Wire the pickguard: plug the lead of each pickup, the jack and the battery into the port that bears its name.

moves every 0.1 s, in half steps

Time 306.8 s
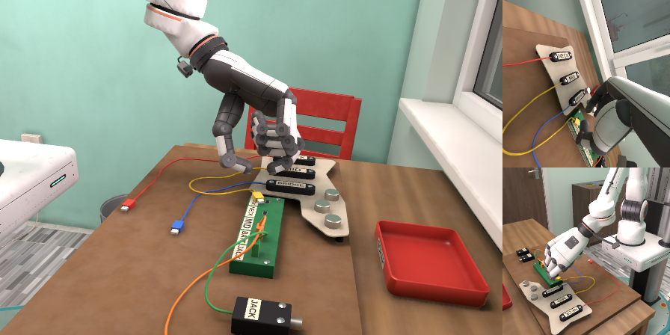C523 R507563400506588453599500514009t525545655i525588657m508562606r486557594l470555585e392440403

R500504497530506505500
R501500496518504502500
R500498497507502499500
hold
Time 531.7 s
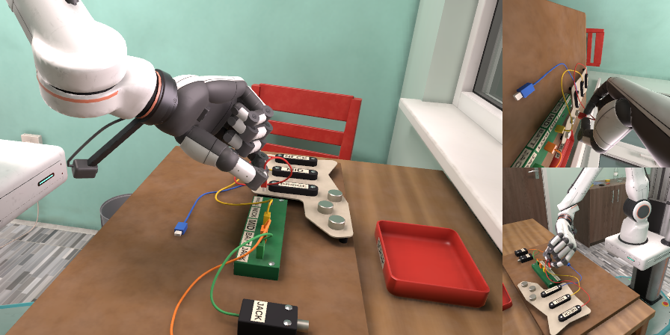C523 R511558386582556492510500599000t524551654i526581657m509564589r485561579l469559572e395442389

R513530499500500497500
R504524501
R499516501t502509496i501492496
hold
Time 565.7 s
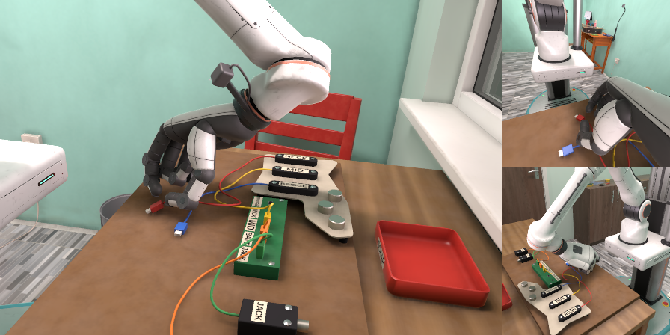C523 R470576395467589469432500573009t524545655i525589656m509561605r486557594l470556584e433461398

hold
hold
R497498497499506504500
R499498496497514506500i500499500
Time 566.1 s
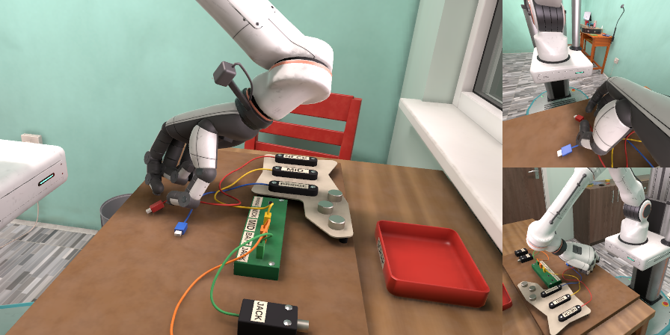C523 R470576396465588469433500574009t524545655i525589656m509561605r486557594l470556584e433462398

R501498496496516507500
R501498496494516508500
R499500496493516507500
R499498496494516506500
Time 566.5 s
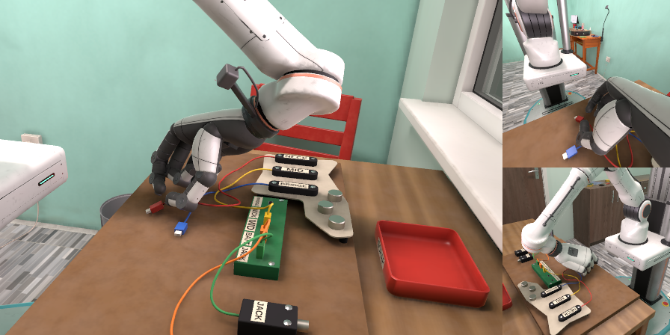C523 R470576395456585470443499582008t524545655i525588656m509561605r486557594l470556584e436464396

R499498496496516507500
R501500496496516507500
R501498496496516507500
R500498497496516507500
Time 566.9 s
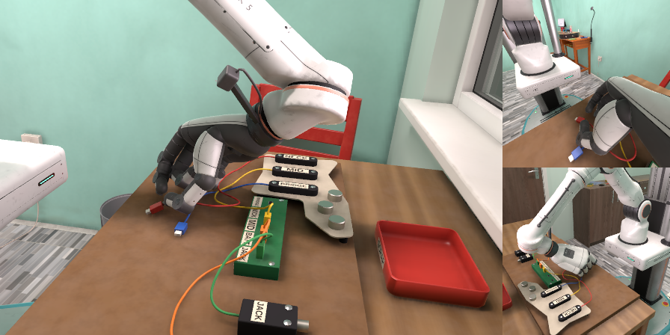C523 R470575394448581474454499589008t524545655i525588656m509561605r486557594l470556584e438467393

hold
hold
R499498499
R499498499
hold
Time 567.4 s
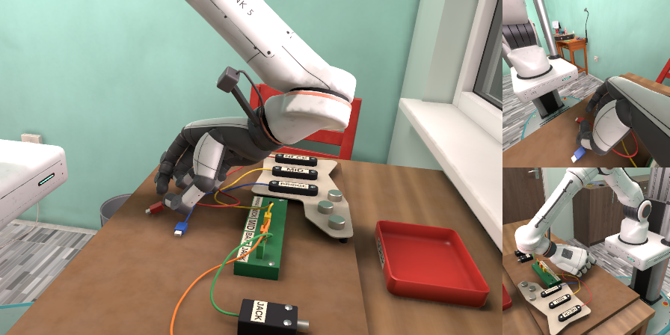C523 R470575394446580475457499590008t524545655i525588656m509561605r486557594l470556584e439468392

R497500497500506500500
R494500494499510501500
R493502493499510501500
R494504494497510500500
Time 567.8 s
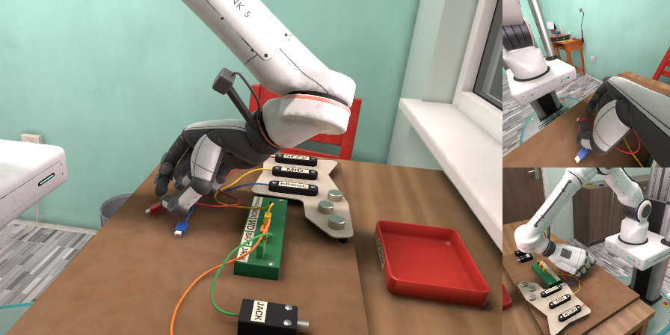C523 R469576393443579477462500593008t524545655i525588656m509561605r486557594l470556584e438467391

R494504494497510500500
R496504496500506500500
R497506497
R499506499
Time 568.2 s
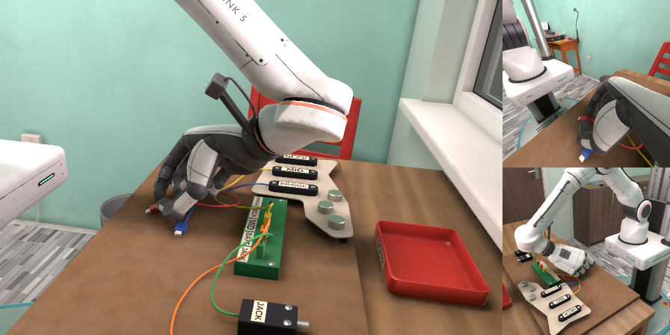C523 R469577392442579479467500594008t524545655i525588656m509561605r486557594l470556584e438468389

R500504500
R500504500
hold
hold
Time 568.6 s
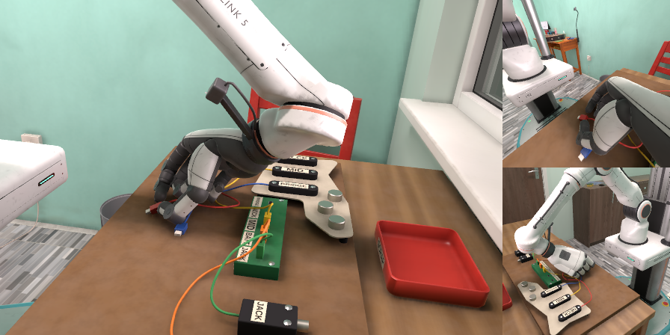C523 R469578392442579479467500594008t524545655i525588656m509561605r486557594l470556584e439468389

hold
hold
hold
hold
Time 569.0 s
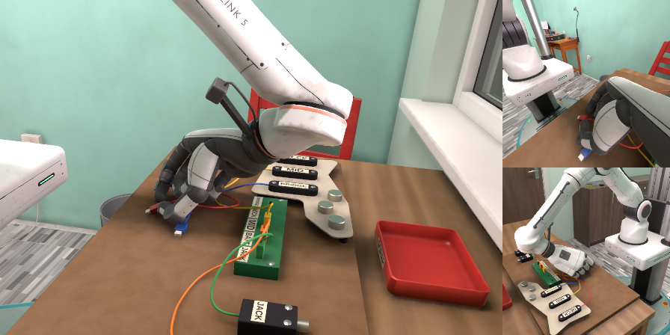C523 R469578392442579479467500594008t524545655i525588656m509561605r486557594l470556584e439468389

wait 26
Rt500501500i500499500
Rt500505500i500495500
hold
Ri500495500
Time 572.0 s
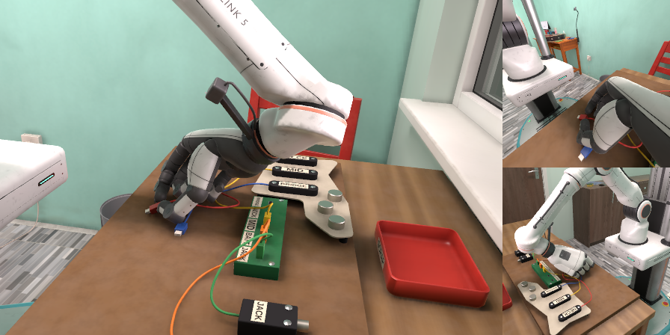C523 R469578392442579479467500594005t524548655i525586657m509561605r486557594l470556584e439468389

Rt500503500i500495500
Ri501495500
Rt500499500i500499500
Rt501503498i501496498r500500499
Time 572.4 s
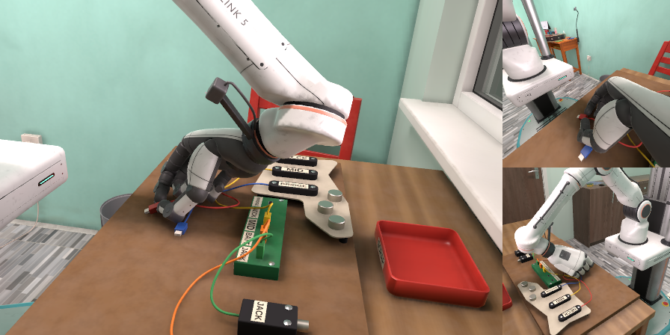C523 R469578392442579479467500594000t524550655i526581657m509561605r486557594l470556584e439468389

Rt501507496i501493496m500500496r500500496l501501497
Rt501510495i502490495l501501496
Rt501509496m500500495r500500496
R497498500500502500500m500500495r500500496l501501497
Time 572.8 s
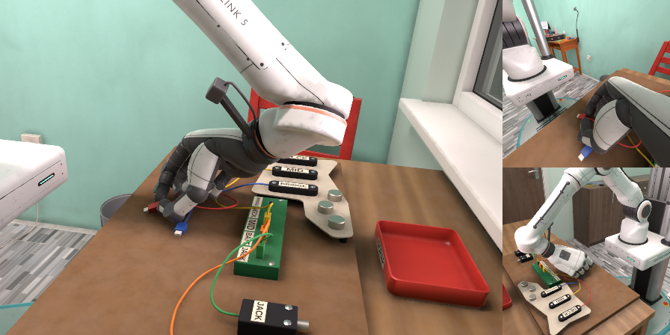C523 R469578392442579479467500594000t524551654i526580656m509562601r486557590l470557581e439468389

Rr500500496l501501497
Rm500500496r500501496l500501497
R499500499m500500496r500501496l500500497
R499498499m500500496r499501496l500501497
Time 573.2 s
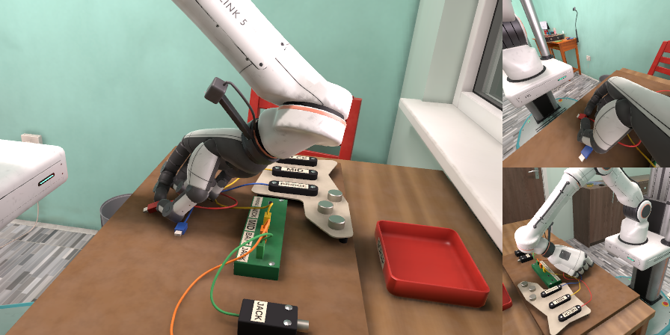C523 R469578393442579480468500595000t524551655i526580656m509562596r486557586l470558577e439468389

R500490500501500496500m500500496r499501496l500501497
R501478499503502492500m500501496l500501497
R506470497507506482500r500502498l500501497
R510468496510510473500
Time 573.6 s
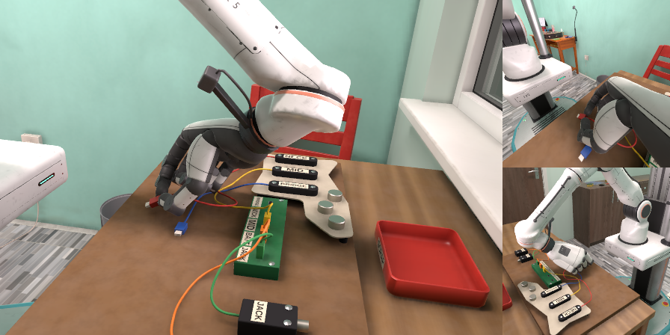C523 R470575392448584483469500595000t524551655i526580656m509563590r486559581l469559573e434464389

R514466495512512469500m500501499r500502498
R517466495510512468500
R521468496510512468500
R526470495509510469500
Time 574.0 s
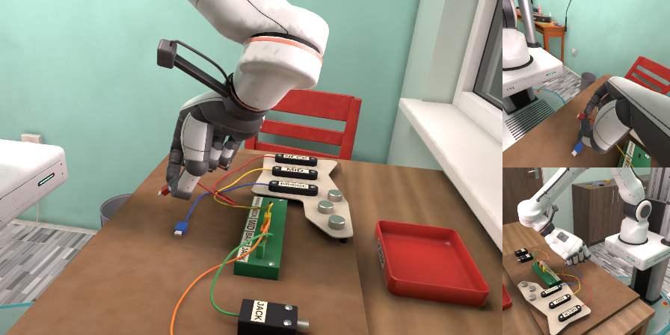C523 R476568392469595494478499598000t524551655i526580656m509564589r486560579l469560572e422454387

R530472493507510468500
R530472493506512466500
R531472495506512466500
R535474493503510466500
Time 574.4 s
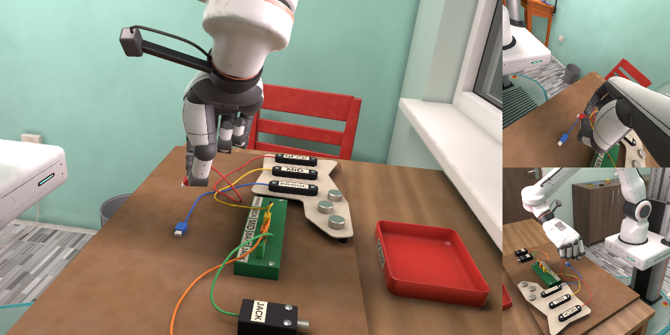C523 R483563391490600500485499599000t524551655i526580656m509564589r486560579l469560572e412449387

R534478492500510466500
R535480493502512465500
R535482493500510466500
R537486492498510466500
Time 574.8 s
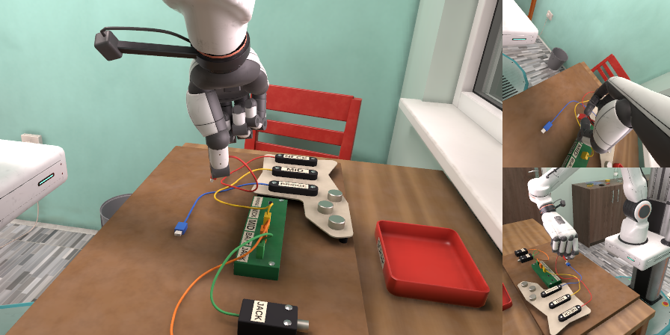C523 R494557389519598500494501600000t524551655i526580656m509564589r486560579l469560572e404445389

R535490493496512465500
R535492496496512465500
R533496496495512466500
R531500495495512466500
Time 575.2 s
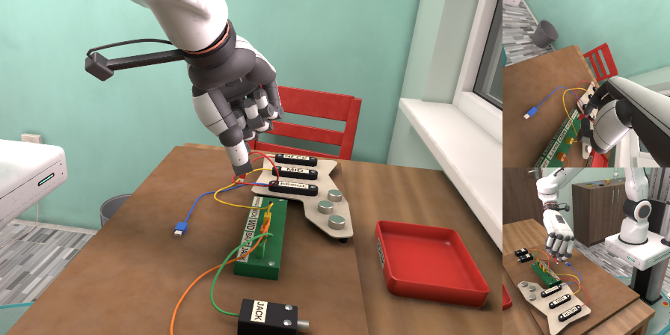C523 R504555387543590494504504600000t524551655i526580656m509564589r486560579l469560572e396442391

R530506493495510472500
R530514493495508477500
R524524496496506487500
R516530499497502494500
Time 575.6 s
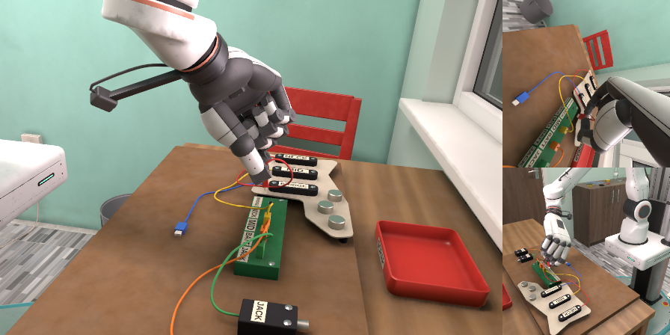C523 R511558385556582488512507599000t524551655i526580656m509564589r486560579l469560572e396442391

R506528500
R500522500
R497512500501500499500
hold
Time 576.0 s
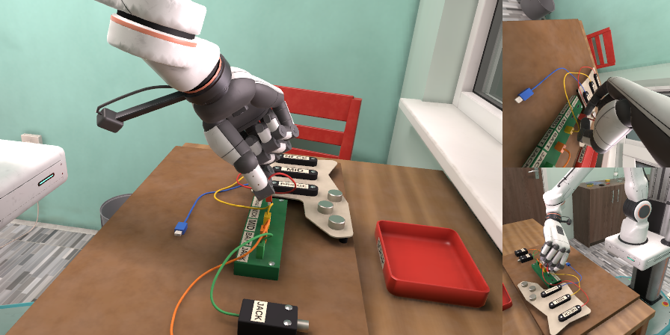C523 R512563385557581487512507599000t524551655i526580656m509564589r486560579l469560572e399443390

hold
hold
hold
R500502500500502500500
R501506499500504500500
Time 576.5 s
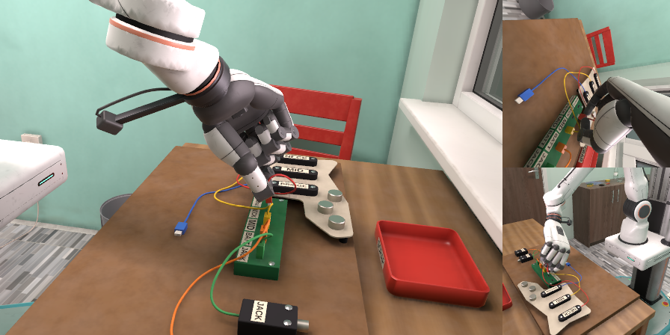C523 R512564385557581487512507599000t524551655i526580656m509564589r486560579l469560572e399443390

R501508499500504500500
R500508500500504500500
R500506500500504500500
R500504500500504500500
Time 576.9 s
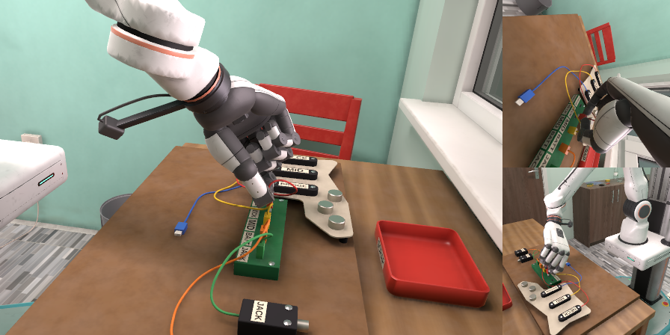C523 R513566384556581485515507599000t524551655i526580656m509564589r486560579l469560572e400443390

hold
hold
R497498500
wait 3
R499500499
R499500499499502499500
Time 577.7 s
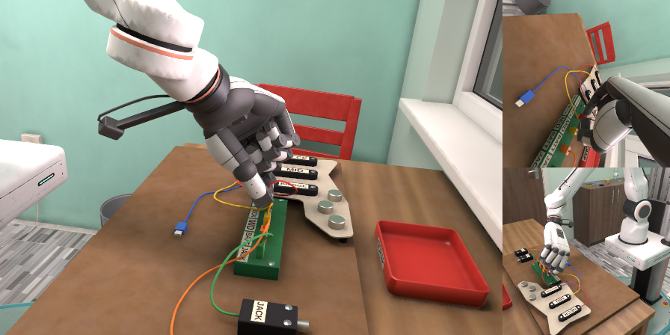C523 R513566384556581485516507598000t524551655i526580656m509564589r486560579l469560572e400443390

R499502499497504500500
hold
R499502499499502501500
R499504499
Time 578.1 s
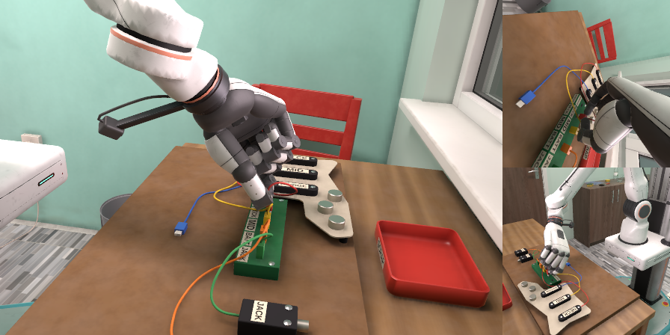C523 R513567384555581483518509598000t524551655i526580656m509564589r486560579l469560572e400443390

R499504501499502501500
R499498499500500500500
R499498499
hold
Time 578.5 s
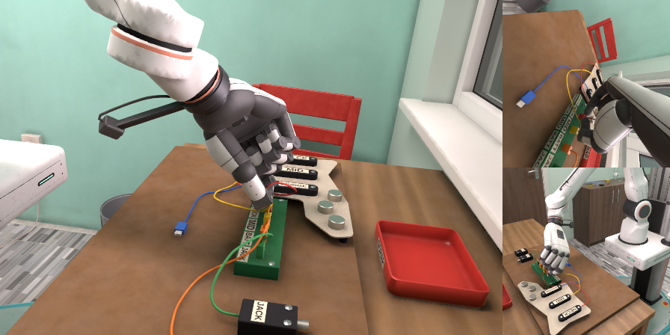C523 R513567384555581482519509598000t524551655i526579656m509564589r486560579l469560572e400443390

hold
hold
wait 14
R500498503497502506500
R501496501494502508500
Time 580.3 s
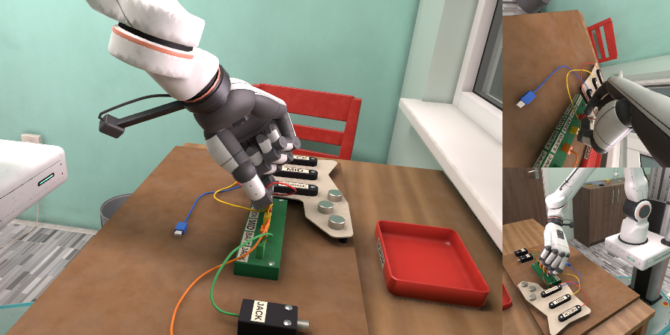C523 R513567384555582482519509598000t524551655i526579656m509564589r486560579l469560572e400443391

R503494503496500510500
R501494501496500510500
R500496503494500511500
R500498503493500510500
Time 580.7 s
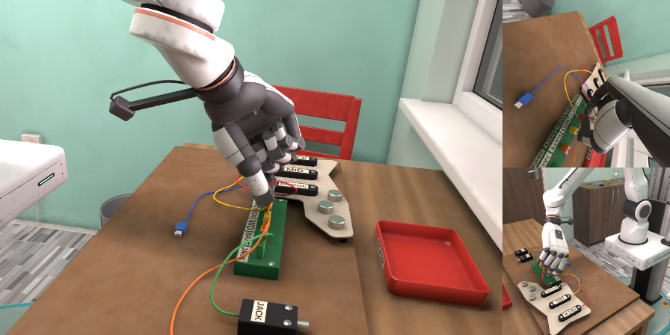C523 R513566385547585478518515597000t524551655i526579656m509564589r486560579l469560572e401443391

R501498501494500508500
R500498500496500510500
R500498500
hold
